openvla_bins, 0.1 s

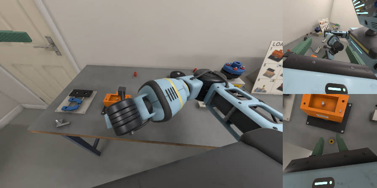R -86 101 425, -22 23 95, 93 -26 28, 40. L -269 -89 179, 99 -5 14, 13 73 -67, 110. Base. Head -14 47. Camera 445, 0 -68 -73

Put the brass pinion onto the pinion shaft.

129 130 129 129 128 127 92 128 128 128 128 128 128 255 128 128 128 128 128
